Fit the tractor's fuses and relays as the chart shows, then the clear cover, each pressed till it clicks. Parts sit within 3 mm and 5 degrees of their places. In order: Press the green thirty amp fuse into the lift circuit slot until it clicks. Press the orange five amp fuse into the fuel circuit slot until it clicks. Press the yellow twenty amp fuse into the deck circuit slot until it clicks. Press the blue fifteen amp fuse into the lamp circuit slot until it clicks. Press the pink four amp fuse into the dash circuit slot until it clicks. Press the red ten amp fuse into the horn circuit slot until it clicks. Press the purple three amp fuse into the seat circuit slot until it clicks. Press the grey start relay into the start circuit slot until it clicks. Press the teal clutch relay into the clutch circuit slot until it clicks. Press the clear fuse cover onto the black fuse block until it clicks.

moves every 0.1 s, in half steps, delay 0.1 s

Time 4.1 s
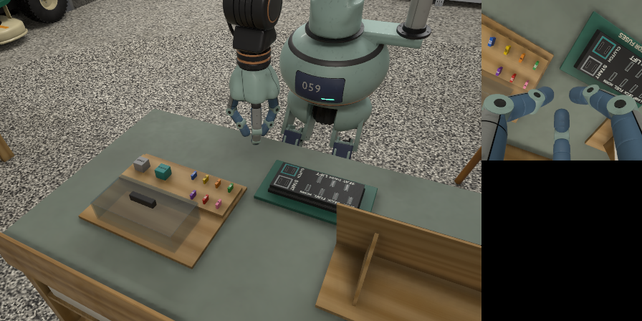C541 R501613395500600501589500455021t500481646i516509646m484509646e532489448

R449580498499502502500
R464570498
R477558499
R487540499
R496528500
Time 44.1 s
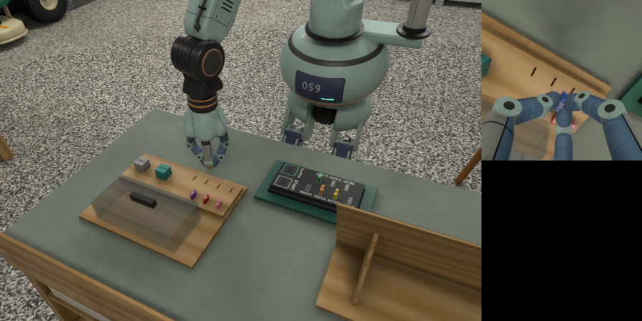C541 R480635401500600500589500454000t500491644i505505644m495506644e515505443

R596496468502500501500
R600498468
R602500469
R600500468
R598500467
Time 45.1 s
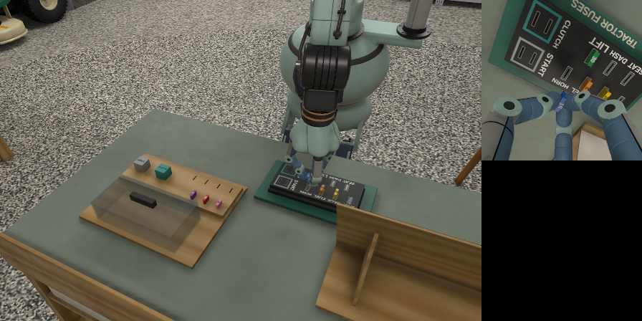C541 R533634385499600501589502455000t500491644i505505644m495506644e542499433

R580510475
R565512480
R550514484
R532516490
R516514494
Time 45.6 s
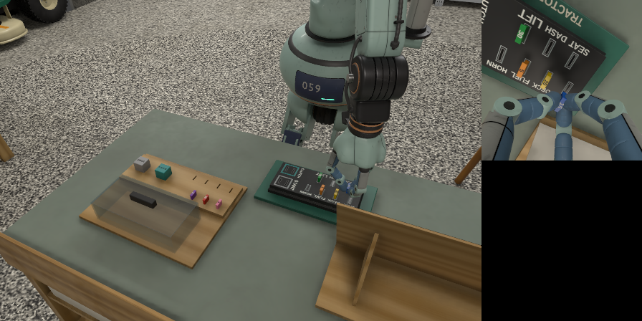C541 R552637380499600502589502455000t500491644i505505644m495506644e553502429

R505508498
hold
hold
R499508502502502501500
R499516502502504501500
R500516500
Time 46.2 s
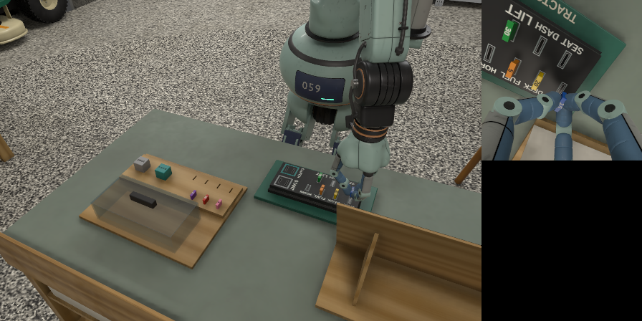C541 R553639379499600502589502454000t500491644i505505644m495506644e554504427

R498512499
R498512499
R500516500
R501522503t500531476i466478462m533478462
R500526504t500534472i464477455m536476456
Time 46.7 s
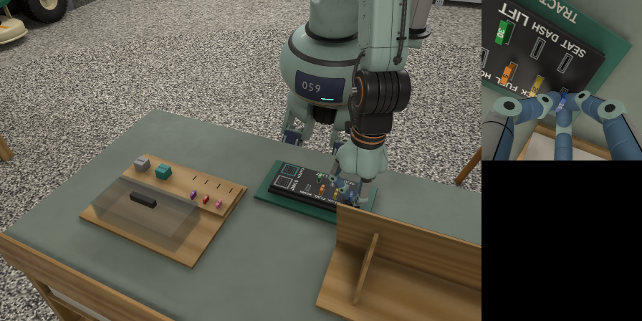C541 R553642379499600502588502453000t500491644i505505644m495506643e554506426

R500524504t500536468i462476449m538475450
R501522503503500499500
hold
hold
R502508501t500528479i467479465m532479466
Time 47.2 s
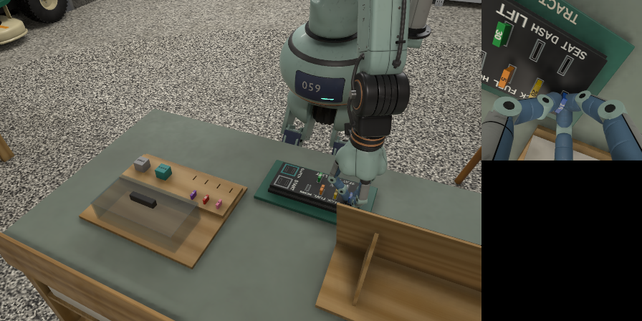C541 R553643379499600502588502453000t500492643i505506643m496506643e553507425

R502498501t500511494i486491491m513491491
R500494500t500499500i501500500m499500500
R500494500t500498500i502501500m498501500
Rt500497499i503502499m498501499
R500494500
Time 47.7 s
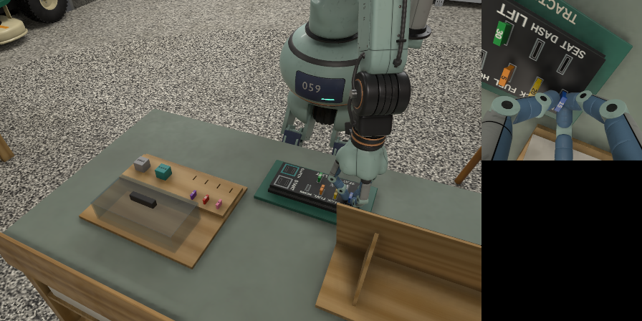C541 R553642379499600503588502453005t500489645i507507645m493507644e554507425

R500492500
R499488502
R497482503496498498500
R492478503495496496500t500502500
R492484503497496497500t500499501i503501501m496501501
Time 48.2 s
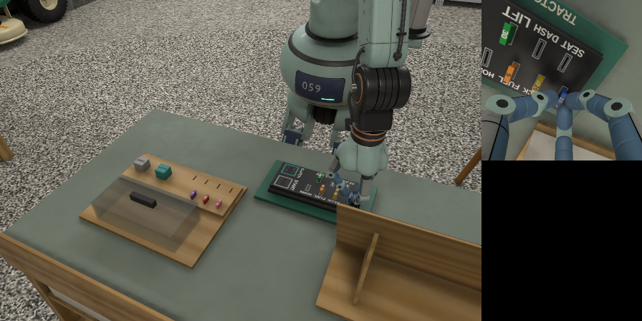C541 R553640380500600502589501454008t500487644i508508644m492508643e553504427

Rt500497502i505501502m494501502
Rt500495502i506501502m494501502
Rt500501502i501498502m499498502
Rm500498502
Rm502498501
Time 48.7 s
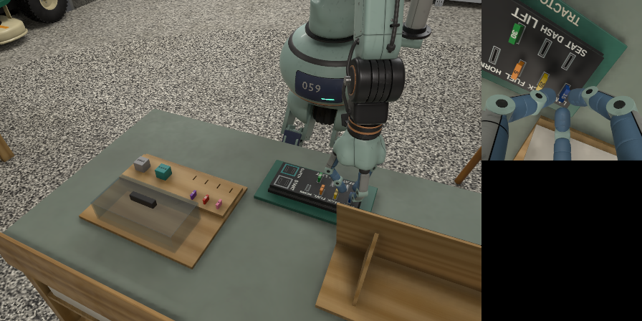C541 R552638380501600501589499455016t500484646i514509646m487508645e552503429

Rt500505500i496498500m503498500
Ri496498500m504498500
Rt500505500i496498500m504498500
Rt500505500i496497500m504498500
Rt500505500i496497500m504498500
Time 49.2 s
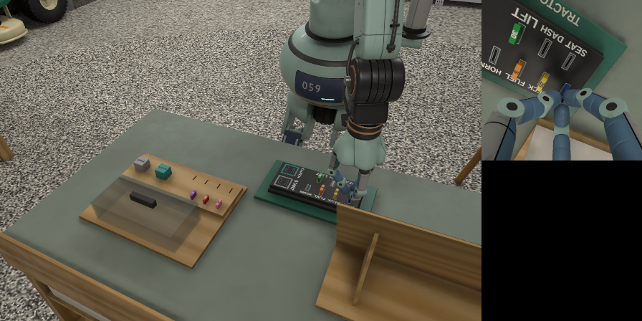C541 R552638380501600501589499455004t500491646i509506646m491505647e552503428

Ri496497500m504497500
R500502500t500503498i496497498m504497498
R500506500t500506497i494496496m506496496
R500512500m506496496
R501516503
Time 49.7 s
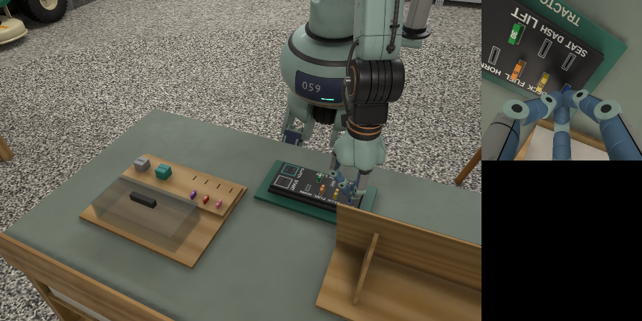C541 R552638380501600501589499455000t500493647i507504647m493504647e552503428

R500520504
R500522504i495497498
Rm505498498
R501520503t500505497
Ri496498498
hold
R501518503m504499499
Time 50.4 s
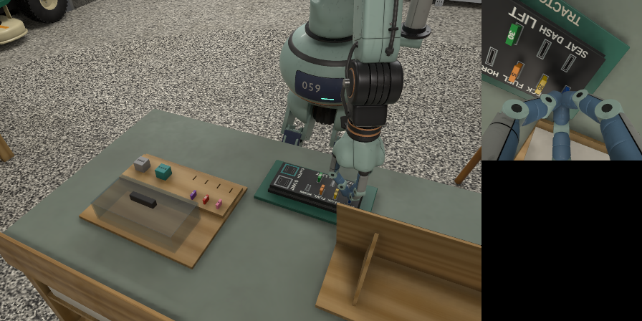C541 R552639380501600500589499455000t500493647i506503645m494503646e552504428

R499510502t500505498i496499499m504499499
R500498500
R498486499
R494476500t500504498
R473470502t500500498i499500498m501500498
R452472501t500492499i506503499m494503499
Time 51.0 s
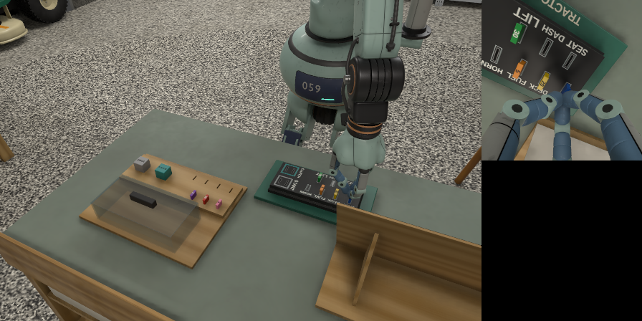C541 R551636380501600500589499455000t500494647i507505647m493505647e552502429

R430476501t500487500i510506500m490506500
R412482502i509505501
R398490505m494503501
R394496505499502502500
R390500504
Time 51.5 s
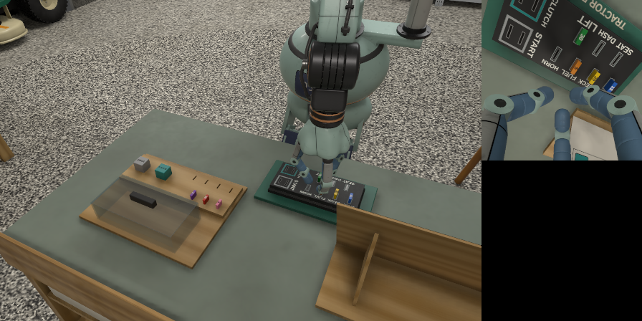C541 R531631380502600500589499455022t500481647i516510647m484510647e542500433

R388502503t500501500
R390506504i500499500m501499500
R390510504501500503500
R399516503
R408524503499502502500
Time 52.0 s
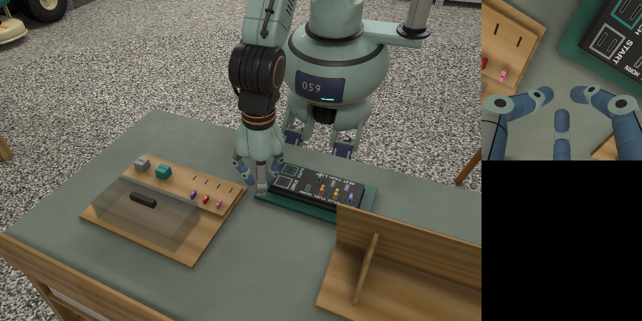C541 R502632381501600500589499455022t500481647i517510647m484510647e528505434

R429528503499502502500
R449528503
R469526502
R485522500
R496514500
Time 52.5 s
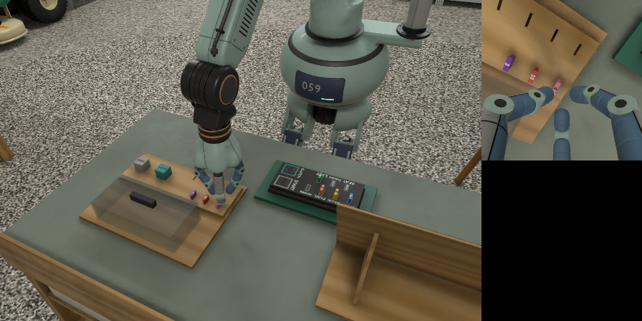C541 R484638381501600500589500454021t500481647i517509647m484509647e518515433

hold
hold
R500500500
hold
R500506500
R498516499
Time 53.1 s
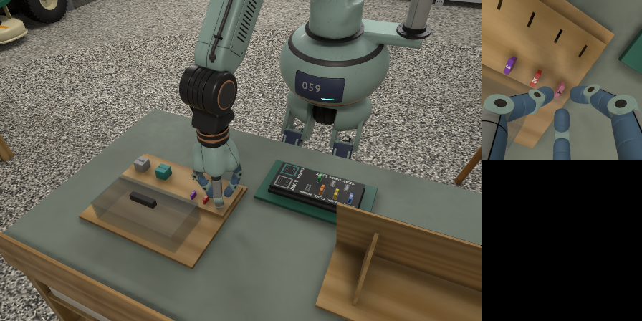C541 R483641381500600500589500454021t500481647i517509647m484509647e517516432

R498522499500498500500
R500522500
R500518500
R500512500
hold
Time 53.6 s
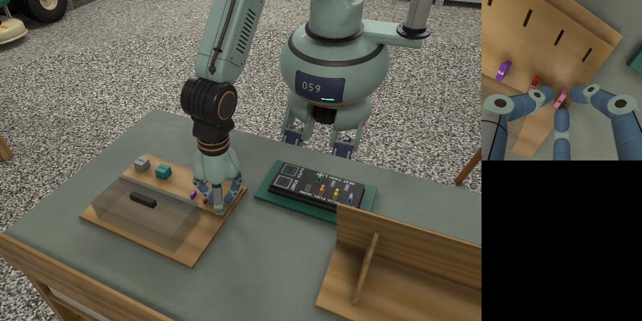C541 R483646381500600500589500455021t500481647i517509647m484509647e516520431

hold
Rt500505500i495497500m504497500
hold
Rt500505500i495497500m505497500
Rt500505500i495497500m505497500
Rt500505500i495497500m505497500
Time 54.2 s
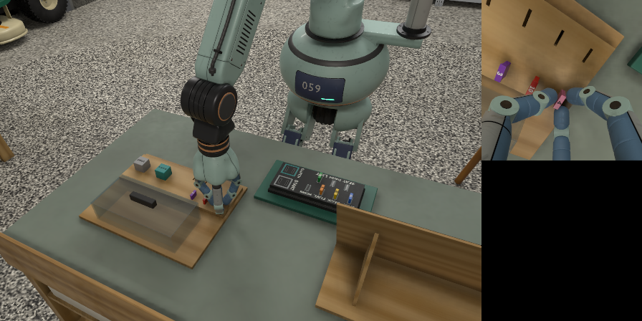C541 R483646381500600500589500455012t500486647i512507647m488507647e516520431

Rt500501499i499499499m502499499
Rt500517489i479488484m521487484
Rt500532476i464478463m537478462
Rt500540463i459475446m541474445
Rt500537468i462476451m539476450
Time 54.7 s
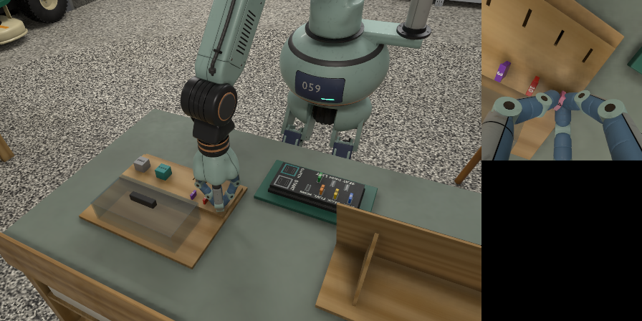C541 R483646381500600500589500455000t500490645i505505644m495505644e516520431

Rt500532475i465478461m535478460
Rt500527481i469480469m531480468
Ri469479468
Rt500528480
R500492500
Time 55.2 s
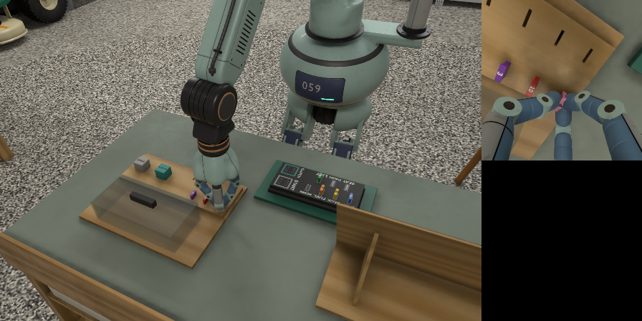C541 R483646381500600500589500455000t500491644i505505644m495505644e516520431

R500482500
R502472501
R506466500
R523466503
R544470508
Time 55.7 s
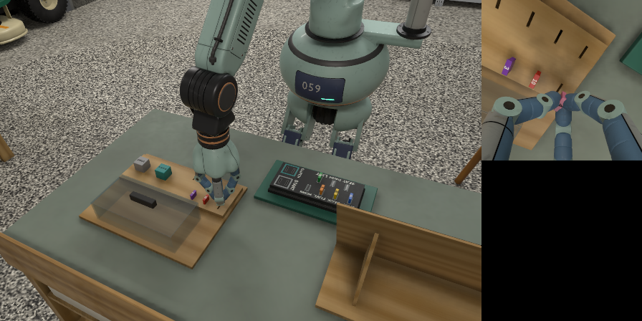C541 R484640381500600500589500455000t500491645i505505644m495505644e518516432

R563474509
R580480512
R591488516
R597492517
R600496516
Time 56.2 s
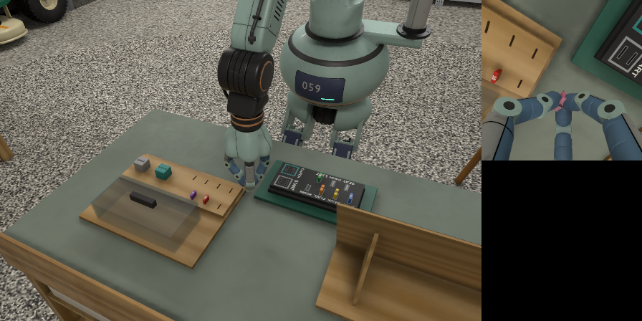C541 R502634385500600500589500455000t500491645i505505644m495505644e527505435

R602500516
R600500516503500499500
R600500516
R593504515
R588508513
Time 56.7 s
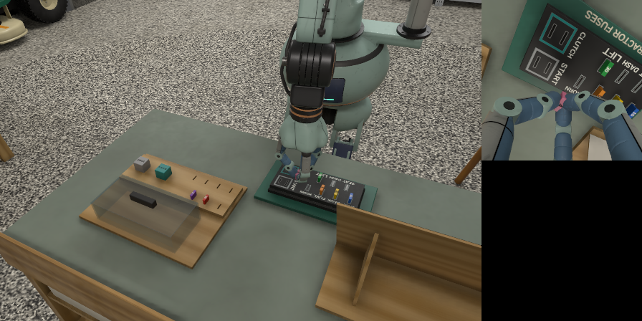C541 R528634389499600501589501455000t500491645i505505644m495505644e541498435

R571512512
R553516509
R533518505500498500500
R519516501
R508508501
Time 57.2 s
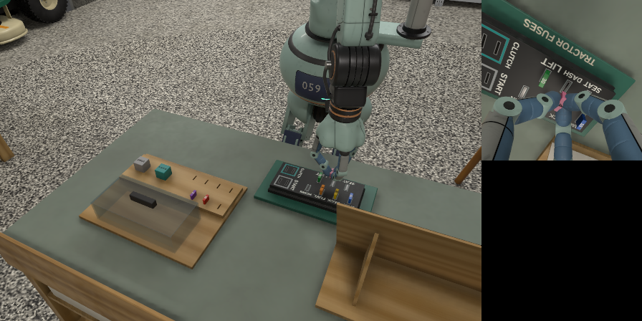C541 R545637392499600501589501455000t500491645i505505644m495505644e549498433

R502502501
R500500500
hold
R500502500501500498500
R500508500503502497500
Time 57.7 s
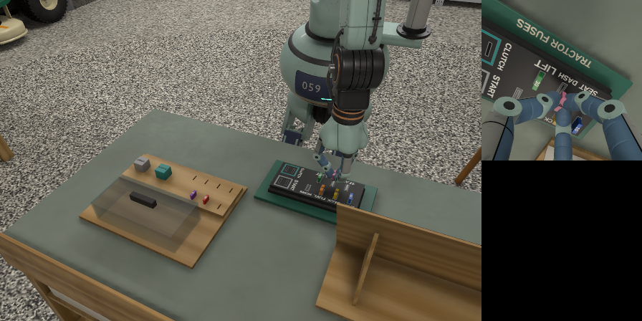C541 R547638393499600501589501455000t500491645i505505644m495505644e550498432

R501514498505502498500
R501516498504502500500
R500514500
R500512500
R500516500
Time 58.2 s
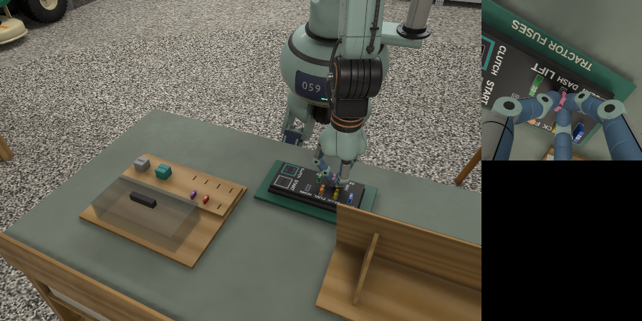C541 R547641392500600504589502454000t500491645i505505644m495505644e549501430

R501520503t500531476i466478462m535478461
R500524504t500534472i463476455m537476454
R500522504t500537467i461475448m539475447
hold
R501520503
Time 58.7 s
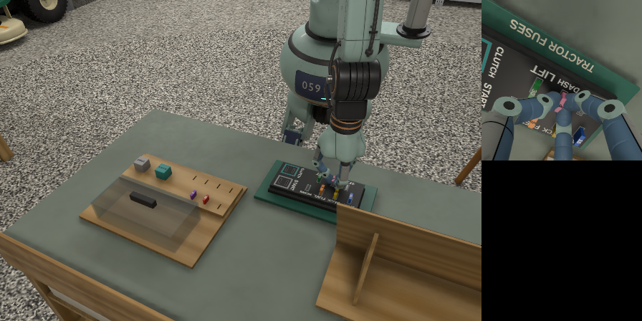C541 R547643393500600503589501454000t500492644i505505643m496505644e549502429

Ri461475449
R501518503t500529477i467479464m533478463
R502508501t500511494i486491491m514491491
R501498498t500499500i501500500m499500500
R501496498t500497500i502501500m498502500
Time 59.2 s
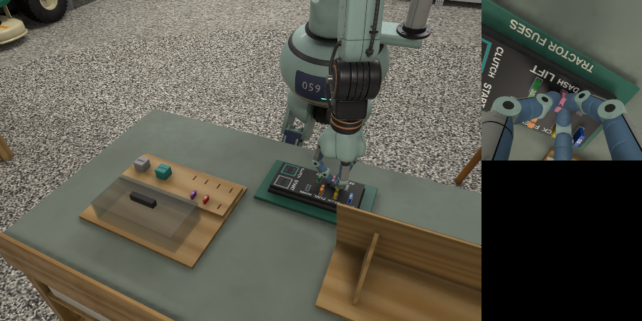C541 R547643393500600503589501454001t500490644i505505644m495506644e549502429

R500496500t500497499i503502499m497502499
R500494500t500498499
R500494500i501501500
R500494500i501500500m499500500
R499490502t500501500
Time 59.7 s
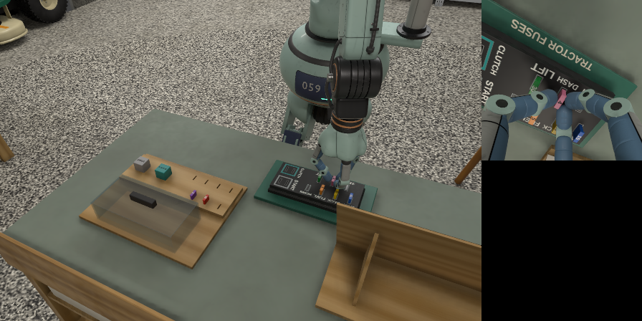C541 R547641392500600504589501454009t500486644i509508644m492508644e549501430

R494484504496498498500
R491480505494498498500
R494484504496498498500t500498501i503501501m496501501
Rt500497502i504501502m495501502
R500500500t500496502i505501502m495501502
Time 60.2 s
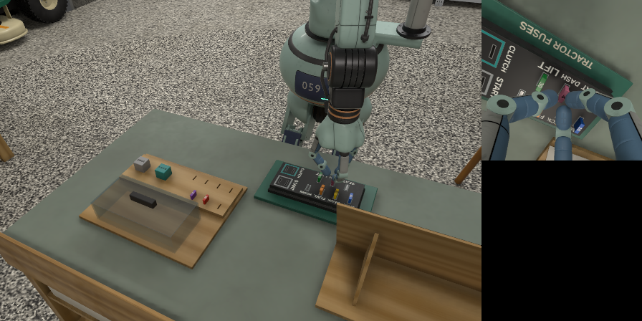C541 R545637393501600501589499455011t500486645i510508644m490508644e548498433

Rt500502502i500498502m500498502
Rt500503501
Rt500504500m503497500
Rt500505500i496497500m505497500
Rt500505500i496498500
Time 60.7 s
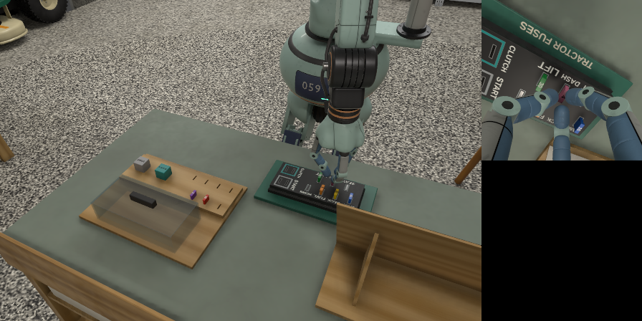C541 R546638393501600501589499455010t500488647i511507647m489506647e548498433

Rt500505500i495498500m504498500
Rt500505500i495498500m505497500
Rt500504500i495497500
Rt500504498i495496497m506497497
R500502500t500506497i493496496m507496496
R500506500
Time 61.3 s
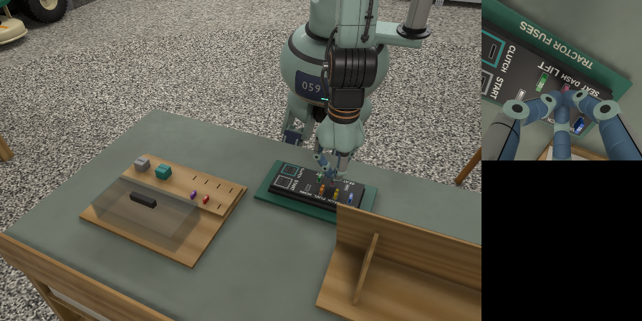C541 R546638393501600501589499455000t500493648i507504648m493504648e548498433

R500512500
R499516502i494496497
R501520503
R500520504500500500500
R498522504i494497497
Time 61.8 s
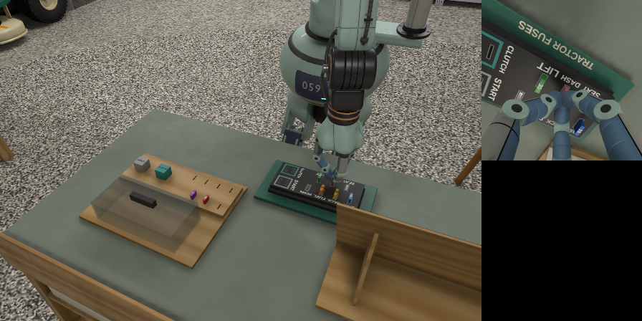C541 R546639393502600501589499455000t500493647i506503647m494503647e548499432

hold
Ri495498498m506498498
Rt500505498
R498518504m505498498
R499510502
R500500500
R498488499t500504497
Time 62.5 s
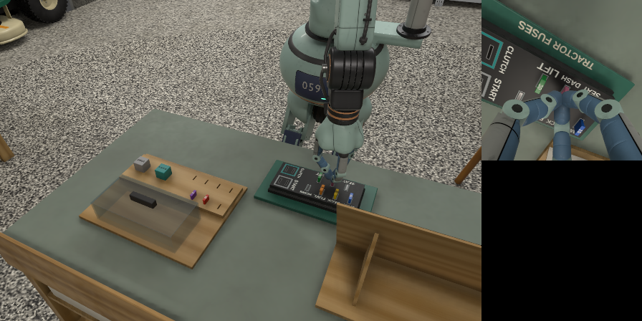C541 R545639393502600500589499455000t500493647i507504647m494504647e548499433

R492476499
R473468497t500500498i498499498m502499498
R451472497t500492499i505503499m495503499
R427478493500502500500t500488500i510506500m490506500
R409484490
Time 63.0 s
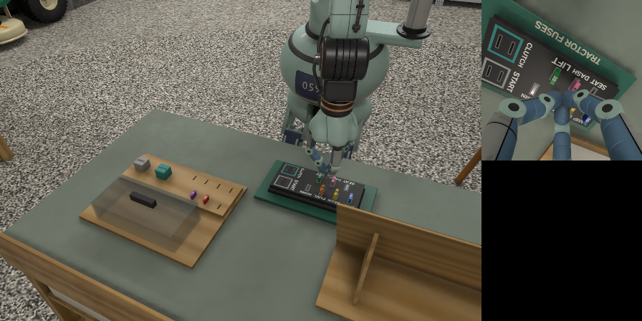C541 R540633393502600501589499455002t500491646i507505646m493505646e546495436

R400490491499500502500
R390496489
R387500490i501500500
R389502490501502503500
R385504489
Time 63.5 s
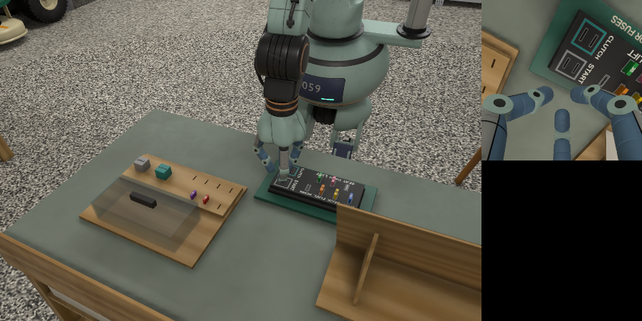C541 R513631389502600500589499455023t500481647i516510647m484510647e533498438

R388510488t500501500m500499499
R396518489
R406524491
R427528493
R446530495
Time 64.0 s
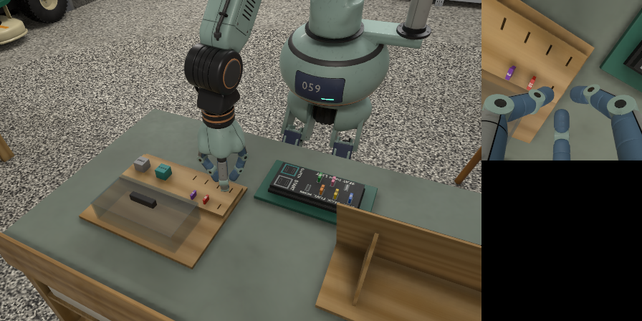C541 R482635386501600501589499454022t500482647i517510647m484509646e516512436

R469528496
R486524498499502502500
R494514500
hold
hold
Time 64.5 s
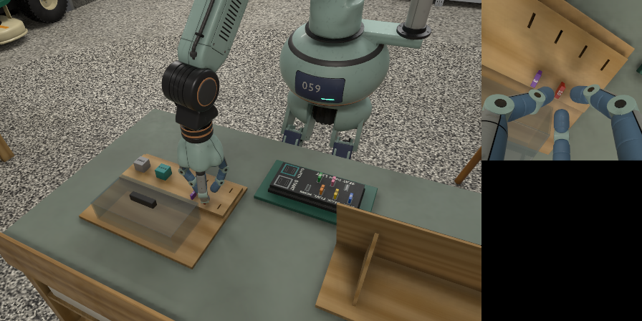C541 R476640385500600501588500453022t500482647i517510647m484509646e513517434

hold
R502510501497498501500
R502520501497496501500
R502524501
R501520498
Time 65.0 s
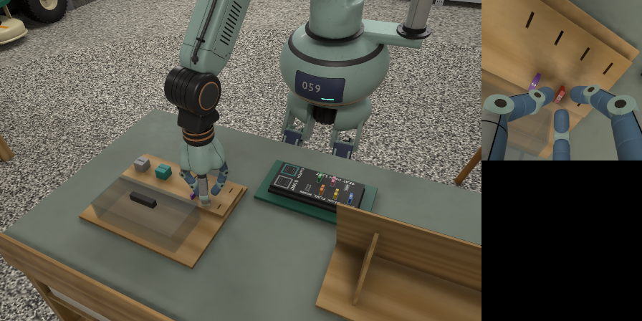C541 R476643385500600500589500455022t500482647i517510647m484509646e513518434

R500514500
R500508500
hold
hold
Rt500505500i495497499m504498500
hold
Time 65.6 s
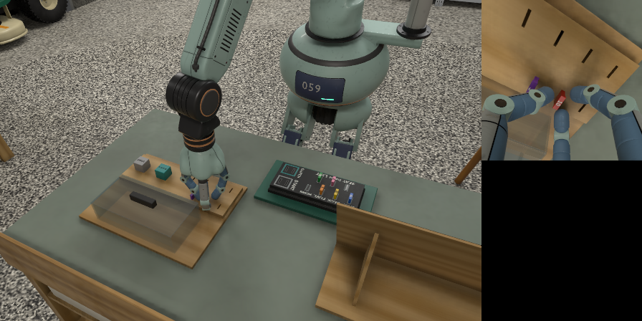C541 R476646385500600499589500455022t500482647i517510647m484509646e513520433

Rt500505500i495497500
Rt500505500i496498500m504498500
Rt500505500i496498500m504498500
Rt500500499i498498500m502499500
Rt500516490i480487485m520488486
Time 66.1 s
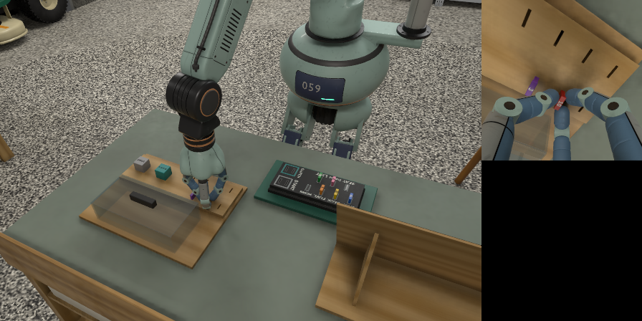C541 R476646385500600499589500455010t500488647i511507647m488507647e513520433

Rt500532476i464478463m536478464
Rt500540463i460475446m540475447
Rt500539465i461476448m538476450
Rt500537467i462475449m537476451
hold
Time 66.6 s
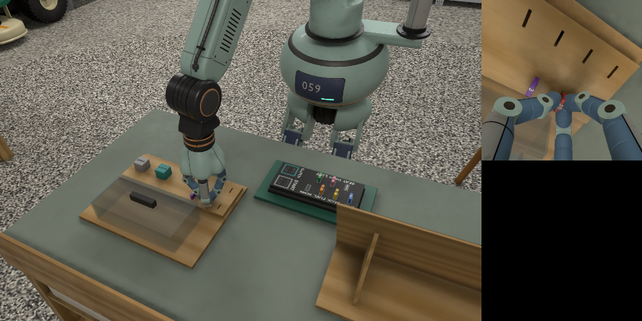C541 R476646385500600499589500455000t500492644i504506643m495506643e513520433

hold
R500490500
R502482501
R504472502
R508468501
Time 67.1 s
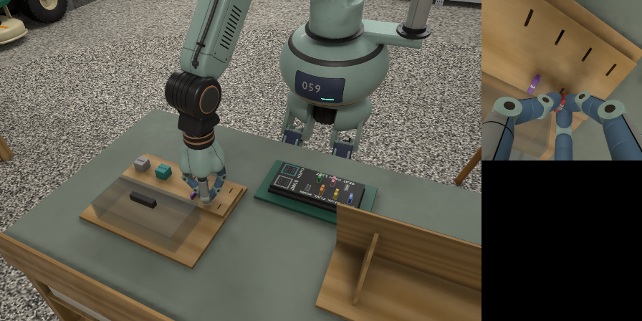C541 R476644385500600499589500455000t500492644i504506643m495506643e513519434

R526468500
R550476504
R572480504
R585486505503500499500
R595494505
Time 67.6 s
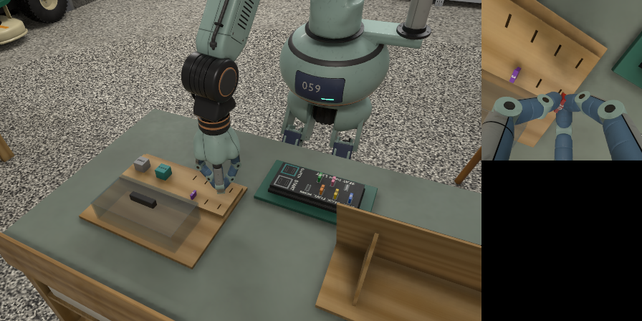C541 R488636386500600499589500455000t500492644i504506643m495506643e522508435

R602498506
R604500506
R604500506
R597502506
R589502505
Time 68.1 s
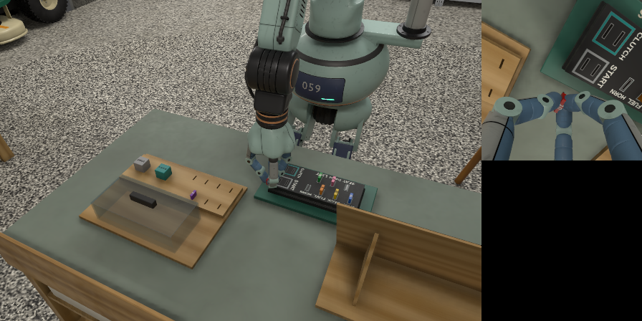C541 R513636388499600500589501455000t500492644i504506643m495506643e533502434

R574506505
R557508504
R538510503
R523510501
hold
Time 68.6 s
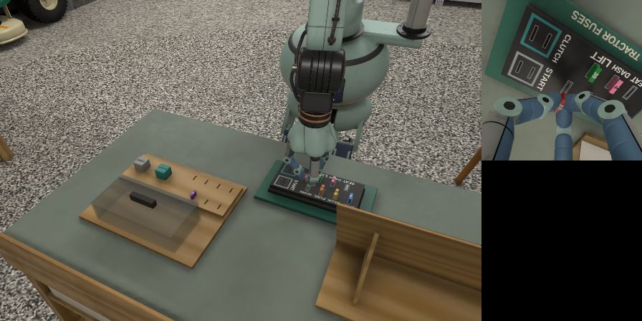C541 R531637390499600500589501455000t500492644i504506643m495506643e541500433

R502502501
hold
R500500500502500501500
hold
hold
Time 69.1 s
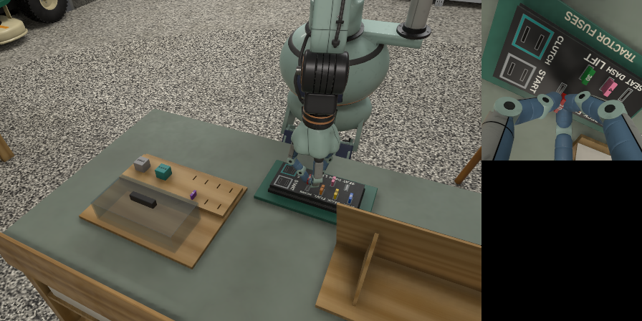C541 R532638390500600501589501455000t500492644i504506643m495506643e542500432

R499508502498498499500
R498514504
R498514504498500499500
R500512500
R500514500
